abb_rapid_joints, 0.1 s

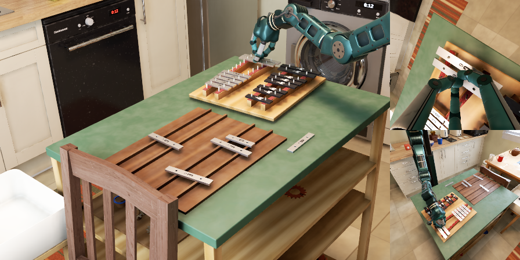R joints -6 48 57 -155 45 -30, 761 124 68, 38 16 -91, -81 -42 -41, 11, tips 0 10 142, 12 7 153, -15 9 153. Torso joints 623. Base. Camera -891 1003 802, 82 -31 -48, -38 -92 -5
MoveAbsJ [-6.1,48.3,56.5,-154.5,45.1,-29.5], vmax, fine, tool0;
g_MoveTo 10.6;
Set_thumb [0.0,9.6,142.3];
Set_index [12.1,7.0,152.8];
Set_middle [-14.9,8.6,153.2];
Set_torso [623.2];
Set_base [0.0,0.0,0.0];

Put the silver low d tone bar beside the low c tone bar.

MoveAbsJ [-6.1,48.3,56.6,-154.6,45.2,-29.4], vmax, fine, tool0;
g_MoveTo 0.0;
Set_thumb [0.0,-12.4,150.3];
Set_index [12.1,7.0,149.8];
Set_middle [-12.9,7.6,150.2];
